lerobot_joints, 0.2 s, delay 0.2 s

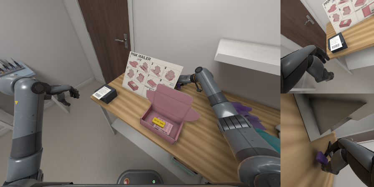R joints 42 38 -12 59 78 -61 -90, 751 -329 40, 53 -4 -85, 25 96 12, 14, tips 17 23 124, 25 62 125, 6 44 73, -13 40 65. L joints 4 34 22 126 49 -98 -6, 484 397 145, 0 -1 -100, -97 26 0, 42, tips 17 -17 123, 26 -76 124, 6 -76 125, -15 -76 121. Torso joints 607. Base. Head 0 46. Camera 132 0 563, 70 0 -72, 0 -100 0
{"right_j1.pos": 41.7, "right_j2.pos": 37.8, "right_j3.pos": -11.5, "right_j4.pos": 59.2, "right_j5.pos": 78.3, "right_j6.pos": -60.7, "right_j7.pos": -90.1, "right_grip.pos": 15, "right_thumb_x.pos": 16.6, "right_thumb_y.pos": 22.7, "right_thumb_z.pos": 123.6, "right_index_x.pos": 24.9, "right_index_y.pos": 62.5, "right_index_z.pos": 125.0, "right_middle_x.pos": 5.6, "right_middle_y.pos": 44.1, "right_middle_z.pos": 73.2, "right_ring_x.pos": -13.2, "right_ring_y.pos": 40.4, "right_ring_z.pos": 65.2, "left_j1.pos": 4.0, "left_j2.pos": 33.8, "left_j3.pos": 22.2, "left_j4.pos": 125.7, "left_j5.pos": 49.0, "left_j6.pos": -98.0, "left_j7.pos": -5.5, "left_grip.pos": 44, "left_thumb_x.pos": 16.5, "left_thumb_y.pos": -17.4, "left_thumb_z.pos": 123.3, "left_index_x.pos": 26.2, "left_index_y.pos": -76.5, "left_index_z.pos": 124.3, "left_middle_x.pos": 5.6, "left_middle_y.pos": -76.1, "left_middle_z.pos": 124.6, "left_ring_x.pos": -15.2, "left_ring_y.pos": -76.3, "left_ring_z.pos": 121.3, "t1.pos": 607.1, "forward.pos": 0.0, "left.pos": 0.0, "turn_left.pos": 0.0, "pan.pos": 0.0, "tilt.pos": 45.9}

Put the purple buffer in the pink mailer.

{"right_j1.pos": 33.2, "right_j2.pos": 44.5, "right_j3.pos": -5.9, "right_j4.pos": 73.2, "right_j5.pos": 79.7, "right_j6.pos": -63.5, "right_j7.pos": -85.2, "right_grip.pos": 0, "right_thumb_x.pos": 17.5, "right_thumb_y.pos": 28.7, "right_thumb_z.pos": 122.6, "right_index_x.pos": 24.5, "right_index_y.pos": 57.1, "right_index_z.pos": 123.3, "right_middle_x.pos": 5.6, "right_middle_y.pos": 44.1, "right_middle_z.pos": 69.3, "right_ring_x.pos": -13.2, "right_ring_y.pos": 40.4, "right_ring_z.pos": 61.2, "left_j1.pos": 4.0, "left_j2.pos": 33.8, "left_j3.pos": 22.2, "left_j4.pos": 125.8, "left_j5.pos": 49.0, "left_j6.pos": -98.0, "left_j7.pos": -5.5, "left_grip.pos": 44, "left_thumb_x.pos": 16.4, "left_thumb_y.pos": -17.5, "left_thumb_z.pos": 123.3, "left_index_x.pos": 26.6, "left_index_y.pos": -76.8, "left_index_z.pos": 124.1, "left_middle_x.pos": 5.6, "left_middle_y.pos": -76.3, "left_middle_z.pos": 124.7, "left_ring_x.pos": -15.6, "left_ring_y.pos": -76.4, "left_ring_z.pos": 121.2, "t1.pos": 607.1, "forward.pos": 0.3, "left.pos": 0.0, "turn_left.pos": 0.0, "pan.pos": -0.1, "tilt.pos": 45.9}
